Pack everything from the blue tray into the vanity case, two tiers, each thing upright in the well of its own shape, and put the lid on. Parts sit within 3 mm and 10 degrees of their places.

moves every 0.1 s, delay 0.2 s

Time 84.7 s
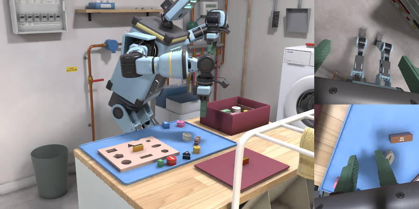C516 R545605571501600500462500407028e470555593 L580566736499600500462500408110e605524808

R463504477500537500500
R463504477500537500500
R463504477500537500500
R464504477500537500500
R464504477500536501500
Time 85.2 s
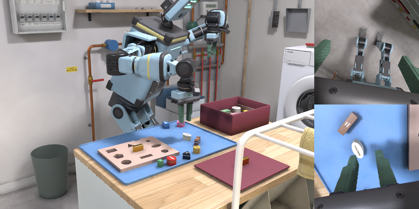C516 R525608559501600500411501454028e456553595 L580566736499600500462500408110e605524808

R463504478500536501500
R463504477500537500500
R463504477500537500500e486499505
R464504477499537500500e488501504
R464504477499537500500e489501503
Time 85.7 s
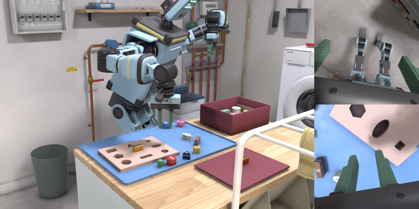C516 R504610547501600500402501521028e447551599 L580566736499600500462500408110e605524808

R463503477500536500500
R464504478500535501500
R470505482500530501500
R478502486500523500500
R487501492500513500500
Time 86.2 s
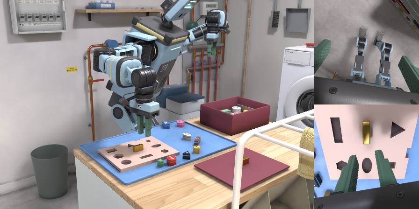C516 R486612535501600500435501576028e444551600 L580566736499600500462500408110e605524808

hold
hold
hold
R500508500
R500515500
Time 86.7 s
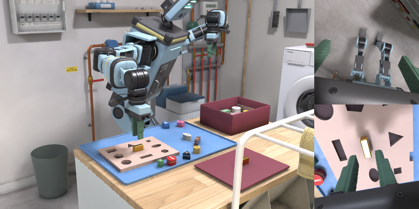C516 R482613533501600500445501583028e444551600 L580566736499600500462500408110e605524808

R500517499
R500516500
R501514500
R501513500
R500512500
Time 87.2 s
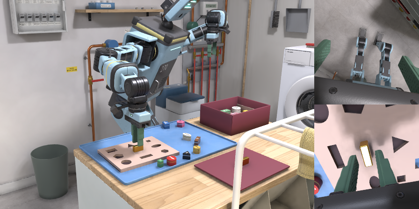C516 R482621533501600500444501583028e445552599 L580566736499600500462500408110e605524808

R499511500
R499507500
hold
hold
R500500500500500500478
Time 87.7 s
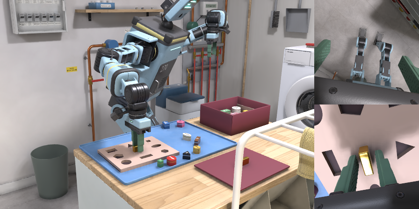C516 R482625533501600500444501583028e446552599 L580566736499600500462500408110e605524808

hold
hold
hold
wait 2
R502484502500498500500
R506468504500495500500
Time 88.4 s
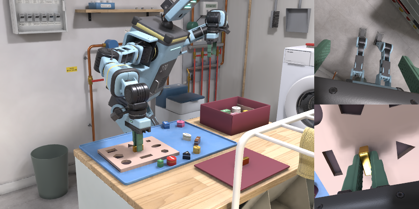C516 R482625533501600500445501583013e446552599 L580566736499600500462500408110e605524808

R515461511500488500500
R525462520500480500500
R533469526500474499500
R538477529500470499500e499501500
R541484531500467499500e505504497
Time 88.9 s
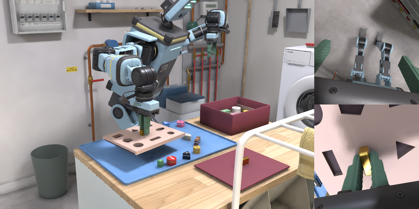C516 R492608541501600500423501564013e443550601 L580566736499600500462500408110e605524808

R542487532501466499500
R542491533501466500500
R542493534501466500500
R542495534501466500500
R542496533501466499500
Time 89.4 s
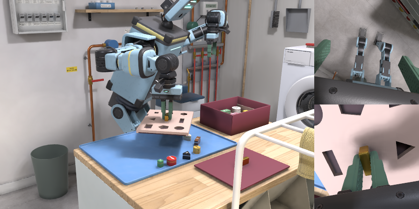C516 R515601558501600501400501506013e448551598 L580566736499600500462500408110e605524808

R543496533500465499500
R542496533500465500500
R542496533501466500500
R542496533501466500500
R542496533501466500500e536501495
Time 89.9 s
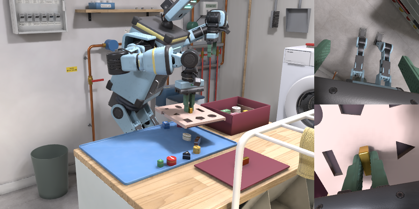C516 R538599576501600502418502443013e463553594 L580566736499600500462500408110e605524808

R542495533501466499500e538499497
R542495533501466499500e541499498
R542497534500466500500
R542496533500466500500
R542494533501465500500
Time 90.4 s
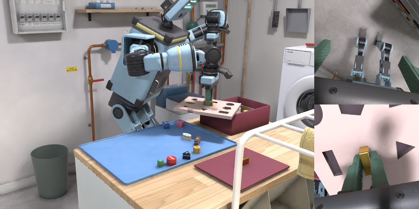C516 R561598594499600502469502405013e485554592 L580566736499600500462500408110e605525808

R541497533501466500500
R542498533500466500500
R541500532500466500500
R538502530500468500500
R529505523500476500500
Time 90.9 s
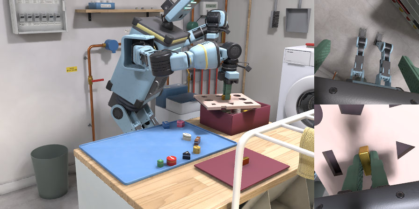C516 R584596612497600501534502406013e510554598 L580566736499600500462500408110e605524808

R518507515500485500500
R508506507500493500500
hold
hold
hold
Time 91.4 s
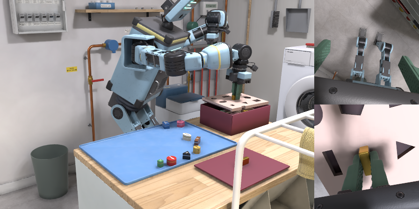C516 R593598619496600500557502418013e520555602 L580566736499600500461500408110e605524808

R500499500
R500501499
R500502499
R501504499
R502504500
R501505500500499499500
R500504500500500498500
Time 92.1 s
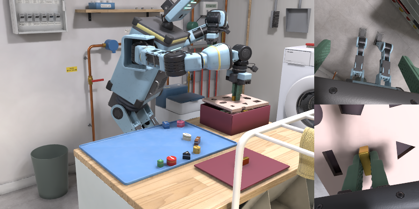C516 R593600618496600500557502418013e520556603 L580566736499600500462500408110e605524808

R500504500500500497500
R499505500
R499505500500500498500
R500505500
R500504500
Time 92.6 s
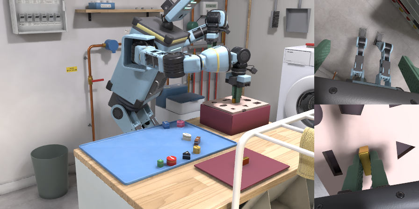C516 R593603618499600500557500418013e518558601 L580566736499600500462500408110e605524808

R499505500
R500505500
R500505500
R500505501
R500505501
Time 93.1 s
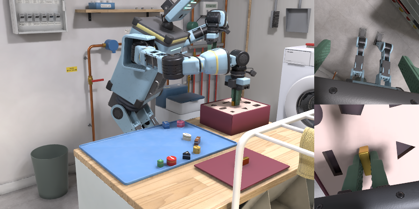C516 R593606618500600500557500418013e518559601 L580566736499600500462500408110e605524808

R500505500
R500505500
R500505500
R500505500
R500505500
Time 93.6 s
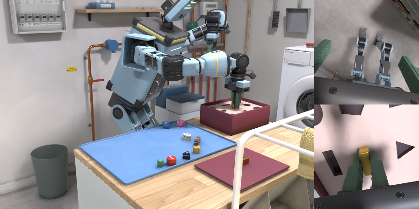C516 R593609618500600500557500418013e517560601 L580566736499600500462500408110e605524808

R500504500
hold
hold
hold
R500501500500500499510
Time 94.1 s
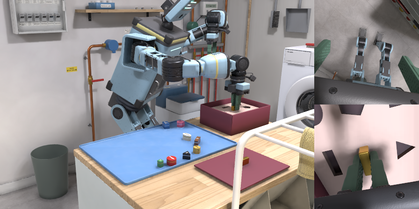C516 R593611618500600499557499418013e517561601 L580566736499600500462500408110e605524808

R500501500500500499509
R499500500501500500500
hold
R500497500
R500485500
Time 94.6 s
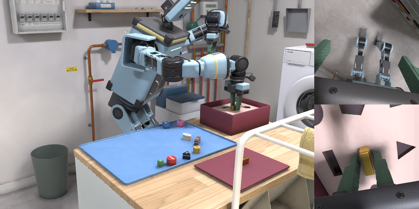C516 R593611618501600500557499418022e517561601 L580566736499600500462500408110e605524808

R498474500e498485499
R490474499500499500500
R478481496500497500511
R462492494500495501500
R451498492500494500514
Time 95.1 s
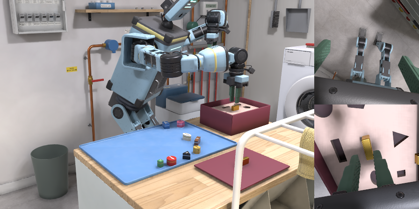C516 R588601618501600500559499419028e513556599 L580566736499600500462500408110e605524808

R444503491500493500500
R442505491500492500508
R442507491500492501500
R442510491500492501500
R442513491500492501500
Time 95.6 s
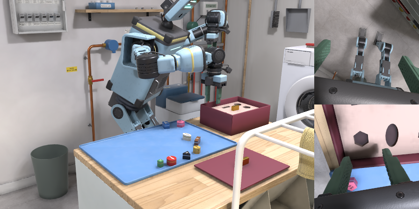C516 R559603613501600499569499428050e485556592 L580566736499600500462500408110e605524808

R444516492500493501500
R450521493501494500500
R459526494501494500500
R473529496
R487526498
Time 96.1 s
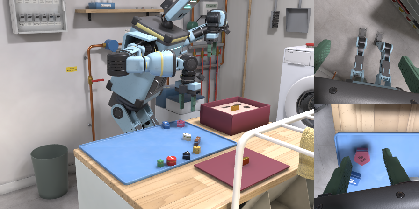C516 R531613609501600500578499437050e455553596 L580566736499600500462500408110e605524808

R496515499500499501500
hold
R500500500500500500500
R500500500
R500501500
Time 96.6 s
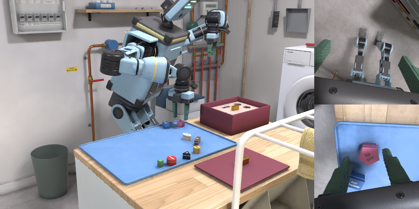C516 R528620609501600500579500439050e452553597 L580566736499600500462500408110e605524808

R499506498500499500500
R499509497500498500500
R499510497
R500508499
R500508500
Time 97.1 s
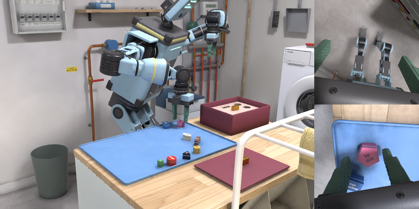C516 R528624608501600500580500440050e452554597 L580566736499600500462500408110e605524808

R500507500
R500504500
hold
R500500500500500500479
hold
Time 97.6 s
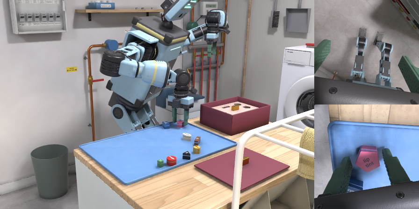C516 R528626608501600500580500440050e453554596 L580566736499600500462500408110e605524808

hold
hold
hold
hold
R501484500
R504468501
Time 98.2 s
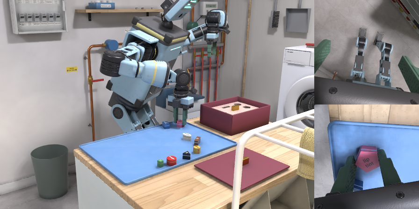C516 R528626608501600500580500440035e453554596 L580566736499600500462500408110e605524808

R512458504499499500500
R523456507500497500500
R537462510500496500500
R547471513500495500500e553502489
R554481515500494500500
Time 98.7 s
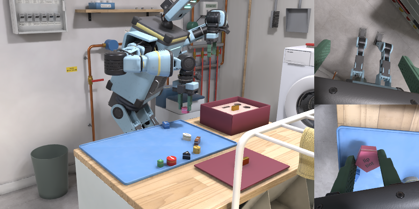C516 R537606610501600500582499443035e461554594 L580566736499600500462500408110e605524808

R557488515500494500500
R558495517500494500500
R558499517500493499500
R558501516499493499500
R558503516499494499500
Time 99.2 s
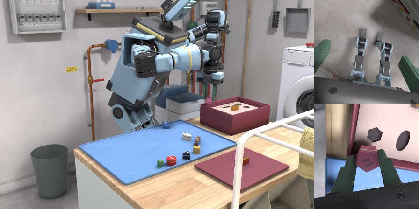C516 R568600619500600500588500453035e495556594 L580566736499600500462500408110e605524808

R558504516500494500500
R558505516500494500500
R555507515500494499500
R550510513499494498500
R535513509499496499500
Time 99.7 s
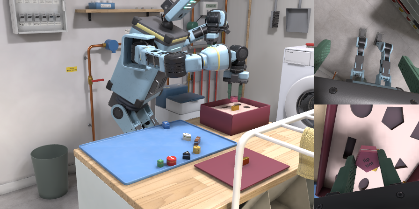C516 R599601628500600500593500463035e525557606 L580566736499600500462500408110e605524808

R520515504500498499500
R508511500
hold
hold
R500500500
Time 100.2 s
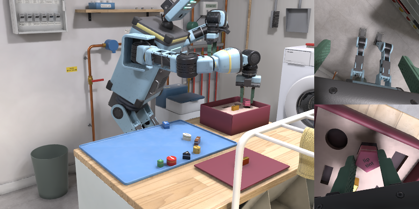C516 R609607630501600499594499467035e534559612 L580566736499600500461500408110e605524808

hold
R501502500
R501505500499500500500
R500506500
R500505500
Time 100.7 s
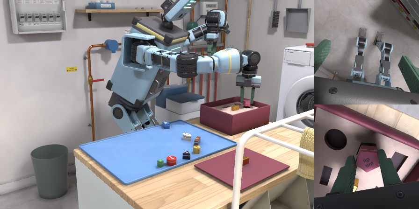C516 R610608630501600499594499467035e534559613 L580566736499600500462500408110e605524808

R500505500
R500506500
R500505500
R500505500
R500505499
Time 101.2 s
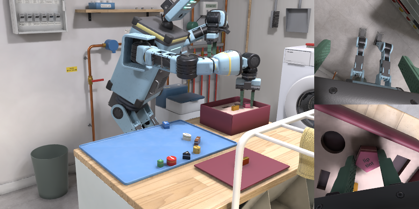C516 R610610630501600498594498467035e534561613 L580566736499600500462500408110e605524808

hold
hold
R500501500500500500510
R500501500500500500507
hold
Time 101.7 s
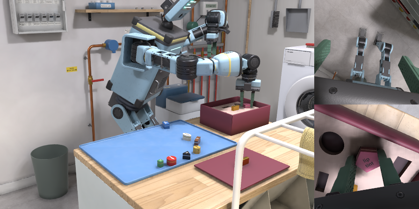C516 R610611630501600498594498467042e534561613 L580566736499600500462500408110e605524808

R499491499
R498480498
R491479490
R481487479500500500497
R470494467
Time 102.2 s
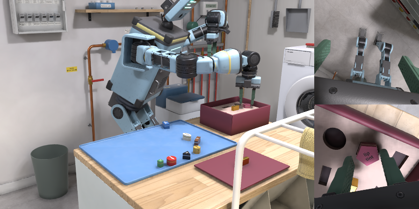C516 R608605628501600498594498467042e532558611 L580566736499600500462500408110e605524808

R462497459e460496474
R458499455e456496475
R458499455500501501494e455497479
R459499455
R459499455500501500496
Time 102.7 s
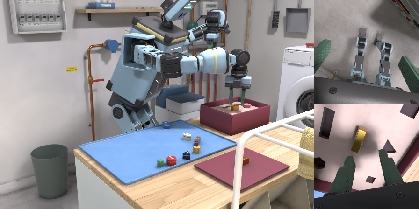C516 R588604607501600499594498466033e511557598 L580566736499600500462500408110e605524808

R458499455
R458499455
R458500455
R458503455
R459506455500501501500
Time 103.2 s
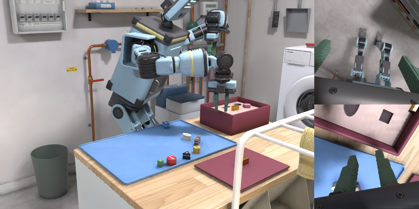C516 R565604582501600499594498466029e488556593 L580566736499600500462500408110e605524808

R460510455
R463517460
R469524466
R479529478500500500500
R490530489
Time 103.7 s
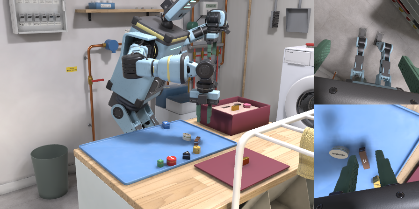C516 R545611560501600499594499465029e474557592 L580566736499600500462500408110e605524808

R497520496
R499508499
hold
hold
R499504498
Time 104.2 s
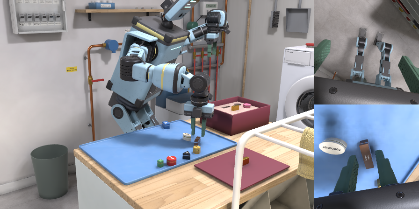C516 R542620557501600499594499465029e473559593 L580566736499600500462500408110e605524808

R498509496
R498511497
R499509499
R500508500
R501507500
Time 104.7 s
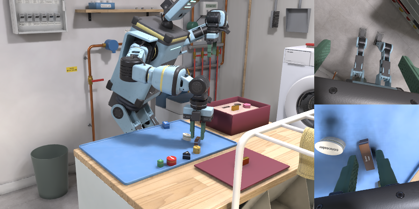C516 R541624556501600499594499465029e473560593 L580566736499600500462500408110e605524808

R501505500
R500502500
hold
R500499500500500500480
hold
hold
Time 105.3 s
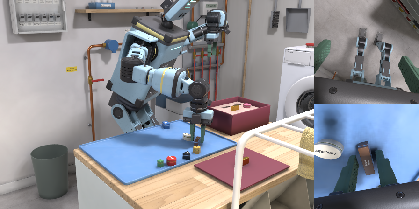C516 R541626556501600499594499465029e473560593 L580566736499600500462500408110e605524808

hold
hold
hold
R501485501
R502468503500501500500e498490499
R506457511500503500500e498487499
